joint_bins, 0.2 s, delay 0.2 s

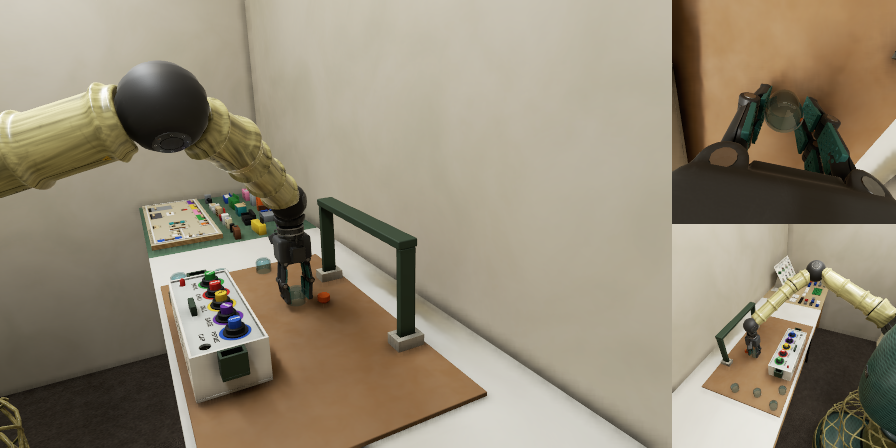R joints 110 26 48 90 -70 -59 -34, 819 -124 50, 1 -1 -100, 100 -7 1, 42. Torso joints 653. Base. Camera 435 -1068 538, 45 84 -30, 87 -48 -5

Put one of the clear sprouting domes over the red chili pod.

140 134 128 144 130 124 135 93 127 128 128 128
